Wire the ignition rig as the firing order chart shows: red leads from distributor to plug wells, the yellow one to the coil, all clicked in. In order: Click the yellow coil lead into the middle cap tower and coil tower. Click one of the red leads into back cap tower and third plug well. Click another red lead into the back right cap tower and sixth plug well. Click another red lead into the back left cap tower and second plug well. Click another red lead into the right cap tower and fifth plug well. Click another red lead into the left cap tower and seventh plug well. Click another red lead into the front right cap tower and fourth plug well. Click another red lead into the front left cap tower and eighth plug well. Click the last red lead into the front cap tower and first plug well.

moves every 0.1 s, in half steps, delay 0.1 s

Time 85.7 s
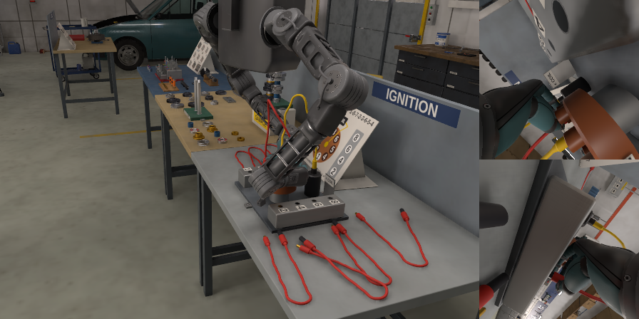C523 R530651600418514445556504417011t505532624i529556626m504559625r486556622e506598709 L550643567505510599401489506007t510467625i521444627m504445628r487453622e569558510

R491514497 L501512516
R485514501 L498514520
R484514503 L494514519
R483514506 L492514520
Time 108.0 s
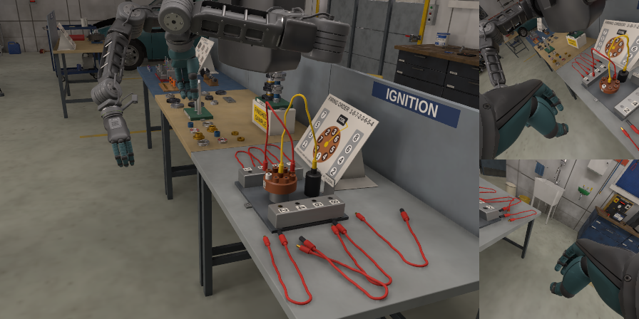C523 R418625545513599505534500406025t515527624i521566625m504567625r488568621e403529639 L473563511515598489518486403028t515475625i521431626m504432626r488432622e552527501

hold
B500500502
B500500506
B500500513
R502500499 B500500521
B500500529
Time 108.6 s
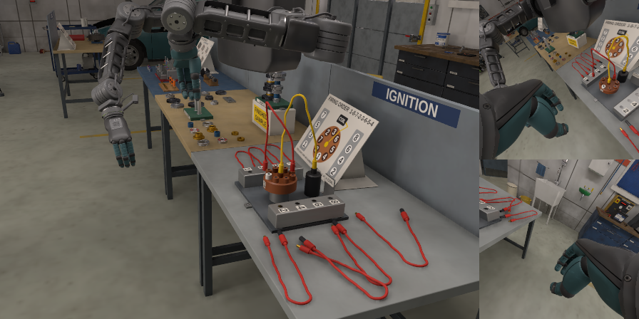C523 R420625543513599505536500407025t515527624i521566625m504567625r488568621e403529636 L476563510515598489520486403028t515475625i521431626m504432626r488432622e557527503

B500500536
B500500543
B500500549
B500500555
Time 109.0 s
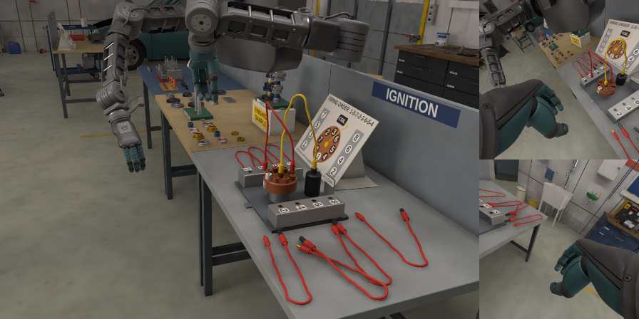C523 R431625533512599506546500411025t515527624i521566625m504567625r488568621e404528623 L489563506516598491530486406028t515475625i521431626m504432626r488432622e572527508

B500500561
B500500567
B500500571
B500500576
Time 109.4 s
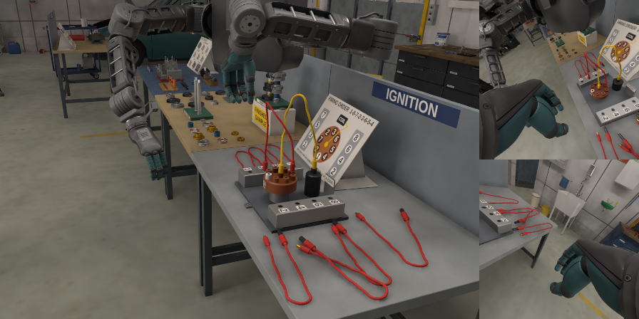C523 R451625520511599508561500421025t515527624i521566625m504567625r488568621e409528603 L513563504518598494546486412028t515475625i521431626m504432626r488432622e595527521

B500500580
B500500583
L502500499 B500500586
B500500588
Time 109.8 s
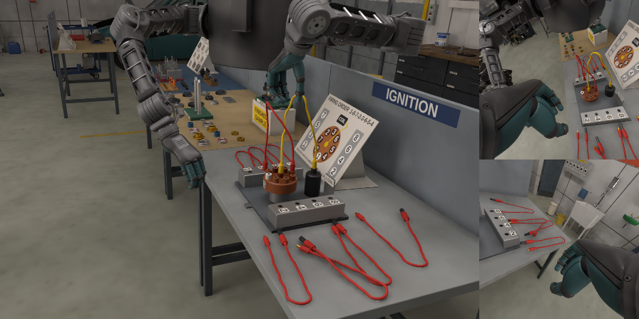C523 R479625508509599511577500436025t515527624i521566625m504567625r488568621e420529579 L543563507519598498565486425028t515475625i521431626m504432626r488432622e620527542

B500500590
R500500500498500501500 B500500591
B500500591
B500500591
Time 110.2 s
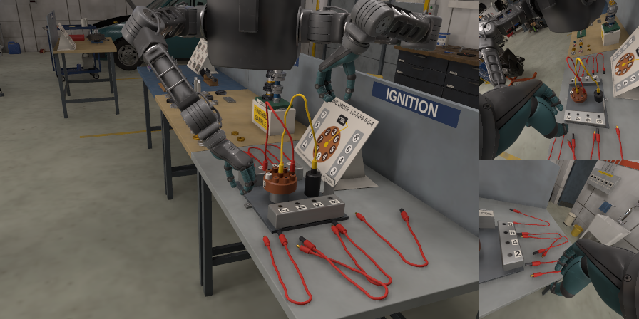C523 R513625503506599512591500458025t515527624i521566625m504567625r488568621e439528557 L576563518519598502582486444028t515475625i521431626m504432626r488432622e641527572

B500500590
B500500588
B500500586
B500500583
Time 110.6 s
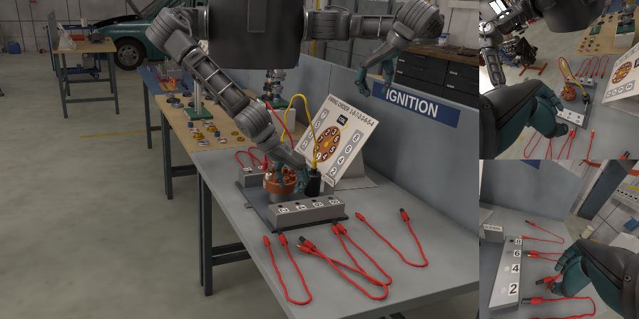C523 R547625507502599513598500482025t515527624i521566625m504567625r488568621e461528540 L604563537517598507593486466028t515475625i521431626m504432626r488432622e654527605

B500500580
B500500576
B500500572
B500500566
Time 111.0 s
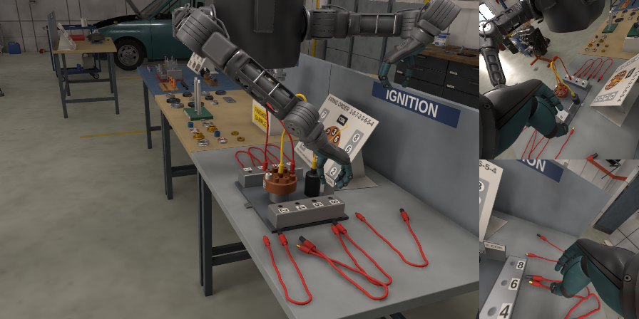C523 R578625518499599513600500507025t515527624i521566625m504567625r488568621e484528531 L627563562515598511598486490028t515475625i521431626m504432626r488432622e658527636

B500500561
B500500555
B500500549
B500500542
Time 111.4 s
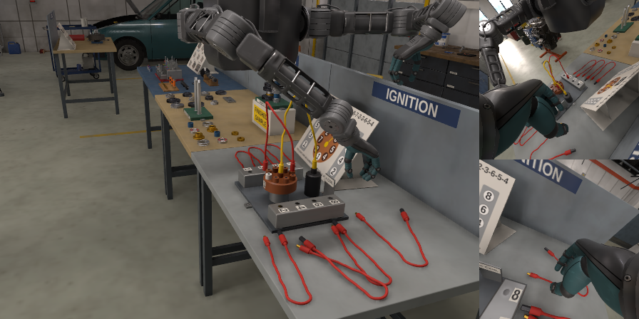C523 R595625529497599513598500521025t515527624i521566625m504567625r488568621e501528527 L636563578513598513599486504028t515475625i521431626m504432626r488432622e657527658

B500500536
B500500529
B500500521
B500500513
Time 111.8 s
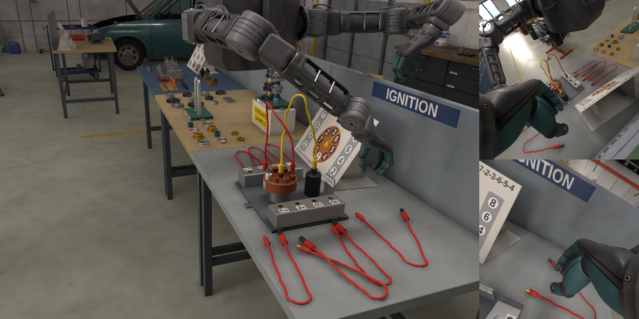C523 R605625537496599512595500530025t515527624i521566625m504567625r488568621e511528526 L642563590512598514598486513028t515475625i521431626m504432626r488432622e654527670

B500500506
hold
hold
hold
R500508500e500508500 L500508500e500508500
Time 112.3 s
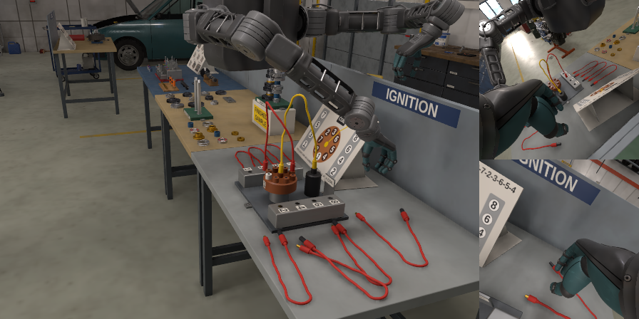C523 R607625538496599512595500532025t515527624i521566625m504567625r488568621e512528526 L642563592512598515598486515028t515475625i521431626m504432626r488432622e654527672

R500522500e500522500 L500522500e500522500
R500538500e500538500 L500538500e500538500
R500550500e501548502 L500550500e500546500
R500558500e503554501 L500558500e501550502
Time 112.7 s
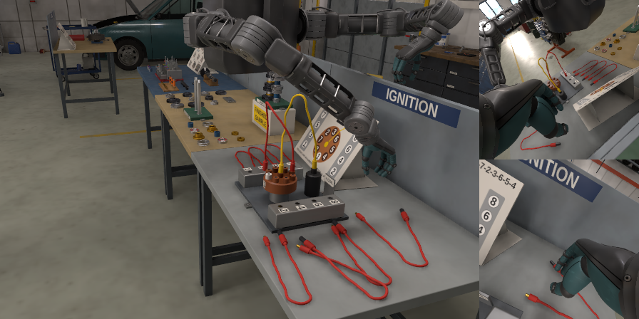C523 R607631538496599512595500532025t515527624i521566625m504567625r488568621e512535526 L643569592512598515598486515028t515475625i521431626m504432626r488432622e654533672

R500552500e501550502 L500552500e499546503
R500544500e500544500 L500544500e501542502
R500534500e500536500 L500534500e498536501
R500534500e500534500 L500534500e500536500
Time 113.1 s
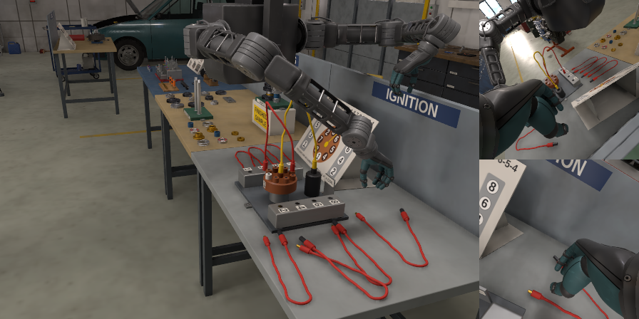C523 R607641538496599512595500532025t515527624i521566625m504567625r488568621e512544527 L643579592512598515598486515028t515475625i521431626m504432626r488432622e654542672

R500536500e500536500 L500536500e500536500
R500536500e500536500 L500536500e500536500
R500534500e500534500 L500534500e500536500
R500524500e497526499 L500524500e500534500
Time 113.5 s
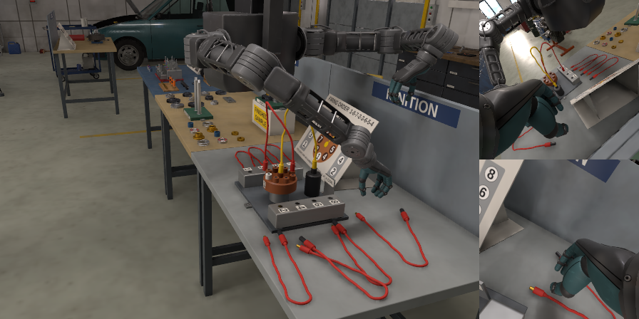C523 R607648538496599512595500532025t515527624i521566625m504567625r488568621e512551527 L643586592512598515598486515028t515475625i521431626m504432626r488432622e654549672

R500512500e497514499 Le499522498
hold
hold
L500502500
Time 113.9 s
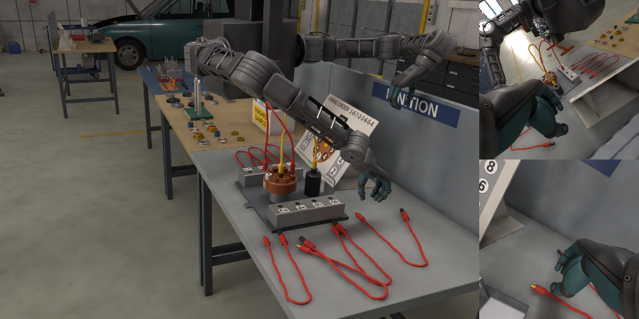C523 R607650538496599512595500532025t515527624i521566625m504567625r488568621e512553526 L643588592512598515598486515028t515475625i521431626m504432626r488432622e654552672

hold
hold
Le499490503
Le499480503
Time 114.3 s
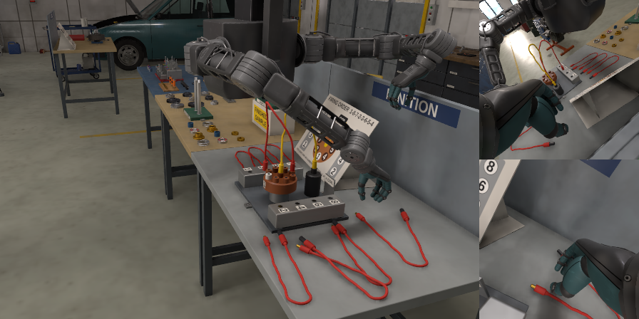C523 R607650538496599512595500532025t515527624i521566625m504567625r488568621e512553526 L642589592512598515598486515028t515475625i521431626m504432626r488432622e654552672

Le499478503
Le497472505
Le497472505
Le497476505
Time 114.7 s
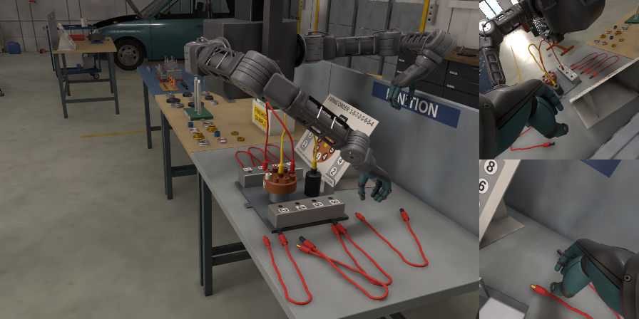C523 R607650538496599512595500532025t515527624i521566625m504567625r488568621e512553526 L643588592512598515598486515028t515475625i521431626m504432626r488432622e654546672

hold
hold
hold
R494524500e492526496 L491514497e500502500
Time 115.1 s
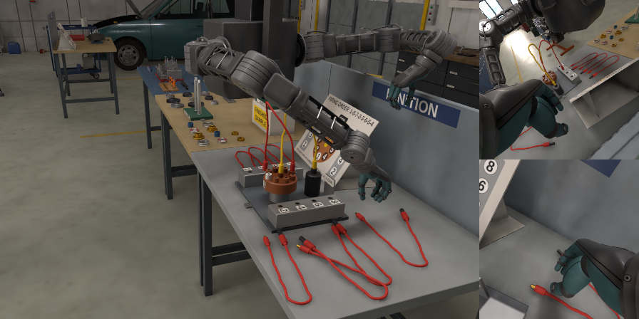C523 R607650538496599512595500532025t515527624i521566625m504567625r488568621e512553526 L642588592512598515598486515028t515475625i521431626m504432626r488432622e653545673

R487548500e487550494 L484528495503500501500e500500494
R484560503e488558496 L482538497
R490550503e494550500 L489534499
R498530501500500500500e499530503 L498522501
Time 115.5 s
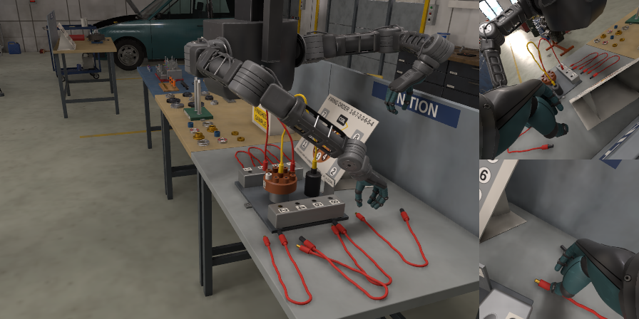C523 R605659539496599512595500532025t515527624i521566625m504567625r488568621e510563526 L640594591511598516598486515028t515475625i521431626m504432626r488432622e654545672

hold
L500500500500502500500
hold
R500500500 L500500500
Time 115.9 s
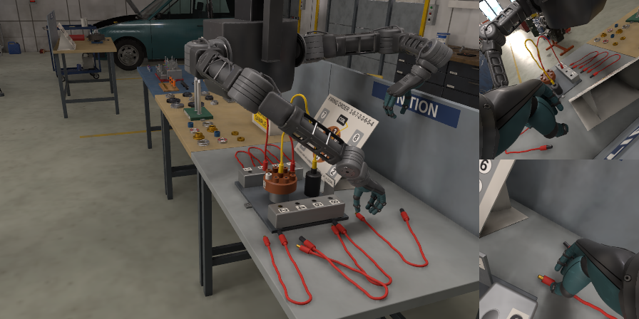C523 R605662539496599513595500532025t515527624i521566625m504567625r488568621e510564526 L640596592511598516598486514028t515475625i521431626m504432626r488432622e654546672

R500508500502498499500
R501524502503498501500
R499534504505498503500
R498536507503498501500 L500500500
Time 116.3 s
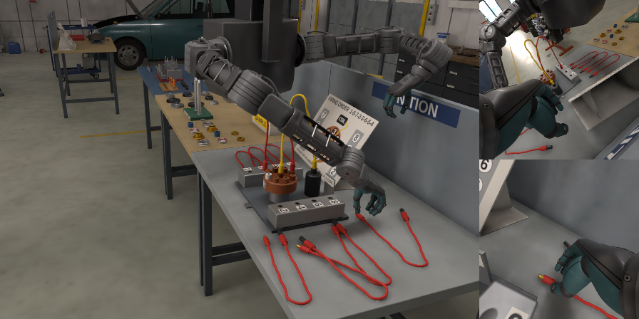C523 R605665539495599514595500533025t515527624i521566625m504567625r488568621e511569527 L640596591511598516598486514028t515475625i521431626m504432626r488432622e654546672

R499530504
R499522503
R501514502
hold
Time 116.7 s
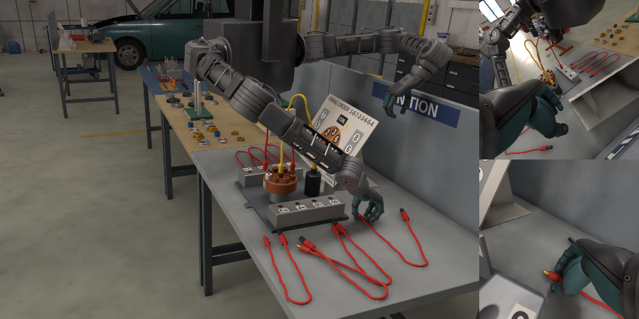C523 R604670540495599515594500533025t515527624i521566625m504567625r488568621e511572528 L640596591511598516598486514028t515475625i521431626m504432626r488432622e654546672

hold
hold
R496506499t500505500i500496500m500497501r499496500
R496508499
Ri500496500m500497501r500496500
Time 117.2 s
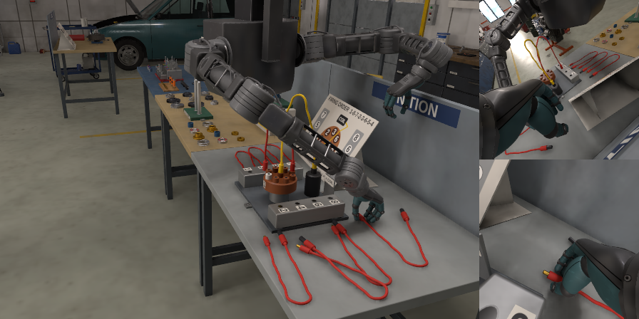C523 R605670540496599514594499533019t515530624i521564625m504564625r487565621e511572528 L640596591512598516598486514028t515475625i521431626m504432626r488432622e654546672

Rt500504500i500496500m500496501r500495500
Rt500504500i500496500
Rt500504500i500496500m500496501r500495500
Rt500499500i500501500m500496501r500495500
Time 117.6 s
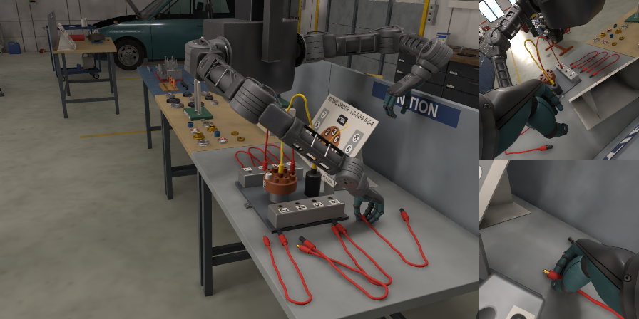C523 R605670540496599514594499533013t515532625i521560625m504561625r487560621e511573528 L640596591512598516598486514028t515475625i521431626m504432626r488432622e654546672

R494508500t500505498i500498499m500499500
R494502500t501514495i500493498m500499499
R494496500t502523492i499488496m500497498
R494494502t502523492i499488496m500495498
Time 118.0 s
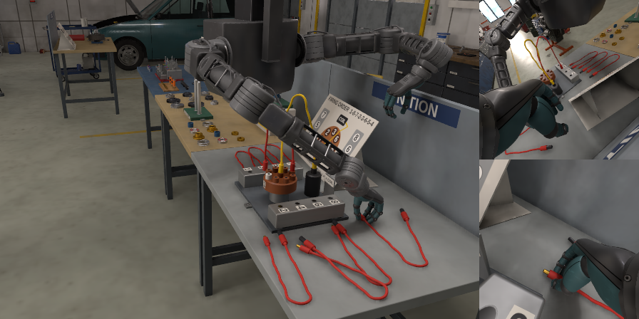C523 R604670540495599514594500533011t516535624i521560625m504561625r487557622e511572528 L640596591511598516598486514028t515475625i521431626m504432626r488432622e654546672

R500494500
Rt501514495i500491497m500496498r500498500
Rt501514495i500490497
hold
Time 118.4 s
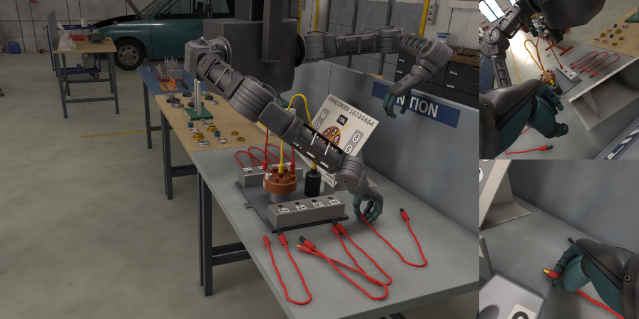C523 R604669540495599514594500533010t516536624i521561625m504561625r487557622e511571528 L640596591511598516598486514028t515475625i521431626m504432626r488432622e654546672

R500504500t501513496i499491497m501496499r500499500
R500510500t500504498i499497498m500500499r500504500
R501510502t500495500i499504499m500504500r500508499
R500506500t500492500i500506500m500506500r499512500
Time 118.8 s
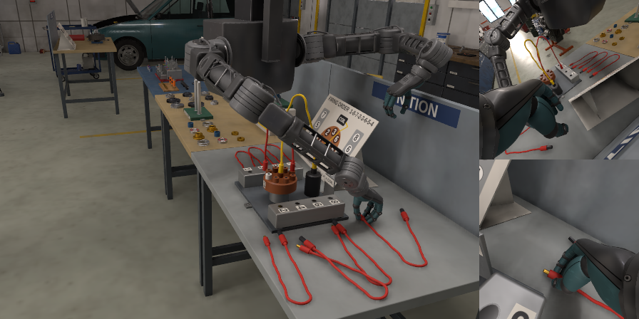C523 R604670540495599514594500533013t515534624i521561625m504561624r487559622e511572528 L640596591511598516598486514028t515475625i521431626m504432626r488432622e654546672

Rt500492501i500507501m500506502r500510500
Ri500504501m500507502r501507500
R499498503t500498500i500501500m500506502r501505500
R499490503m500507502
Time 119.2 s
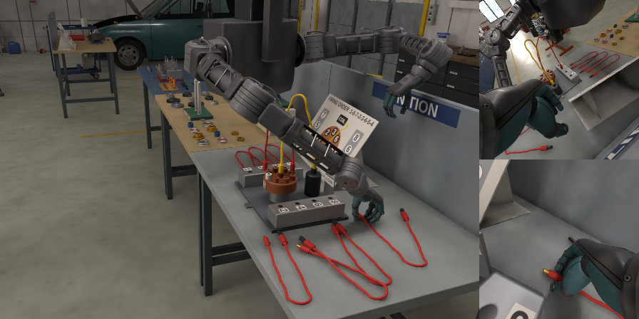C523 R604670540495599514594500533025t515526625i521567626m504566625r488569621e511572528 L640596591511598516598486514028t515475625i521431626m504432626r488432622e654546672

R499478503r500499500
R500468500m500500501
R500472500m500497499r500498500
R500484500
